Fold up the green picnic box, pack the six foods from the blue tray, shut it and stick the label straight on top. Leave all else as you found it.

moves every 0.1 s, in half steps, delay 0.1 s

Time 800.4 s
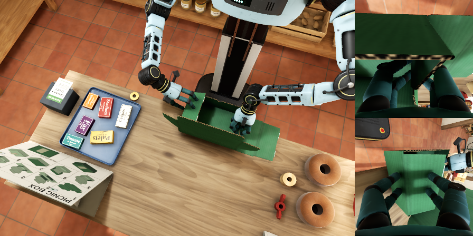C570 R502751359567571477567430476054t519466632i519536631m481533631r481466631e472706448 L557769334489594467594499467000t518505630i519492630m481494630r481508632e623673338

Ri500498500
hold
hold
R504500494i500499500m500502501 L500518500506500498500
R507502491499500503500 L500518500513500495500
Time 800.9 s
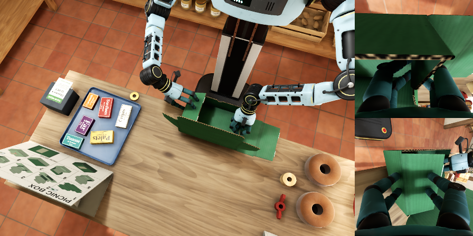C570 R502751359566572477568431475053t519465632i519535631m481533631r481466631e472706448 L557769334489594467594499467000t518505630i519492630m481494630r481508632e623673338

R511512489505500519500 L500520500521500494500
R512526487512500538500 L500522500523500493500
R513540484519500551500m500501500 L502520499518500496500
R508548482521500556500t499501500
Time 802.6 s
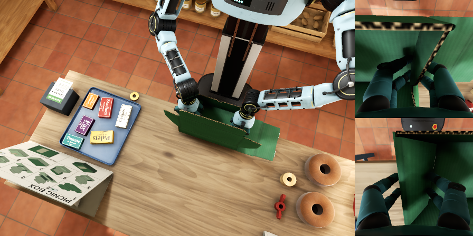C570 R503763354503600499594496467051t518468631i519535631m481535631r481467631e476707427 L556770334493598480594500466000t517505630i519492630m481493630r481506631e621671337

R493506498502500506500t500504499i500487498m500487498r500507498
R495504498t500505499i500489498m500489498r500507498
Rr500506499
Ri500493499r500506500
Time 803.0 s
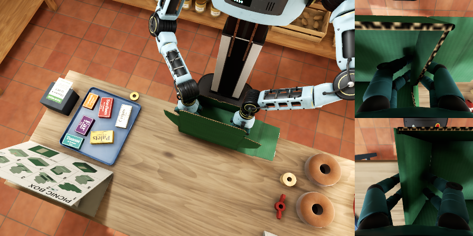C570 R502764354501600500594499467035t518475630i519526630m481526630r481475630e476707426 L556770334493598480594500466000t517505630i519492630m481493630r481506631e621671337

Rt500503499i500493499m500494499r500507499
Rt500504499i500493498m500493498r500508498
Ri500492498m500492498r500509497
Rt500505499i500492498m500492498r500510497
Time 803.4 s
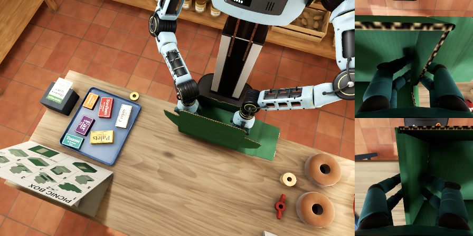C570 R501765354500600500594500466030t518477630i519523630m481523630r481477630e476707426 L556770334493598480594500466000t517505630i519492630m481493630r481506631e621671337

Rt500505499i500492498m500492498r500511497
Rt500506499i500492498m500493498r500512497
R504500499500500500500t500506498m500493498r500513496
R504500499i500493498
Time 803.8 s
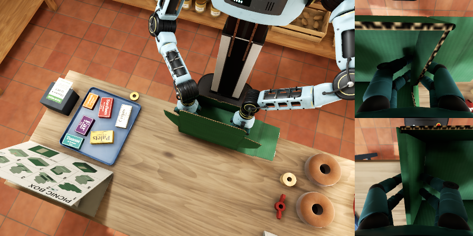C570 R501765354500600500594500466023t518479630i519518629m481518629r481479630e476707426 L556770334493598480594499466000t517505630i519492630m481493630r481506631e621671337

Rt500504499i500496499m500497499r500510497
R504498499499500496500t500507498i500492497m500492497r500515494
R502498499497500493500t500510497i500488496m500488496r500519493
R500498500496500489500t500514496i500485495m500485495r500522492
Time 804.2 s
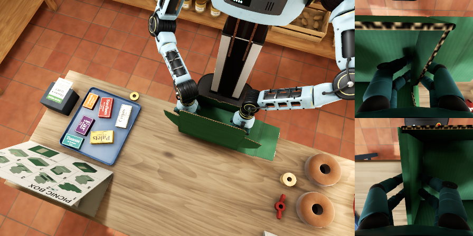C570 R501765354500600500594500466020t518480629i519516629m481516628r481481629e476707426 L556770334493598480594499466000t517505630i519492630m481493630r481506631e621671337

R498498501495500487500i500484494m500484495r500523491
R498500501494500485500t500514495i500482492m500483493r500523490
R498500501494498485500i500481492m500481492r500523490
R498500501494500485500t500514495i500480491m500479491r500524489
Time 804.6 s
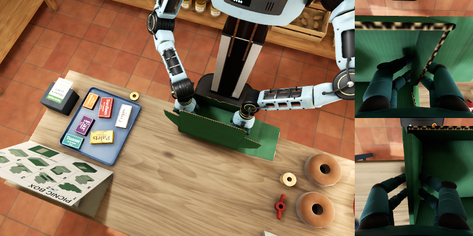C570 R500765354507600497594493466016t518483629i519516629m481516629r481483629e475707429 L556770334493598480594499466000t517505630i519492630m481493630r481506631e621671337

R496500501495500487500i500478489m500478489r500524488
R496500501495500487500t500514494i500477488m500477488r500525487
R496500501495500487500i500475487m500475487r500525487
R498498501496500489500t500514494r500525487
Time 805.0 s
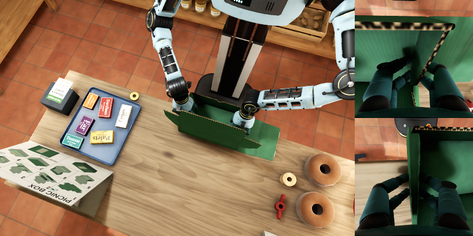C570 R499765355515599494593484466013t518486628i519515629m481515629r481486628e473707432 L556770334493598480594500466000t517505630i519492630m481493630r481506631e621671337

hold
R502498499t500515494i500479489m500478489r500527485
Rt501516493i500478487m500477487r500528484
Ri500476486m500476486r500528483
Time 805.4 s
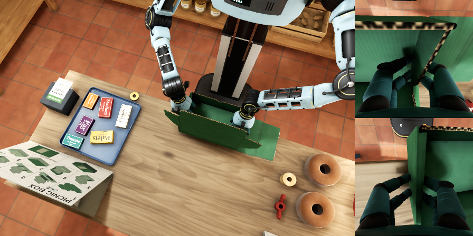C570 R499765355519598493592479466004t518489627i519509627m481509627r481489627e472706433 L556770334493598480594499466000t517505630i519492630m481493630r481506631e621671337

Rt500516492i500474484m500474484r500529482
Rt500517492m500473483r500529481
hold
R504500499501498504500
R504500499506498515500
R506500498510498526500
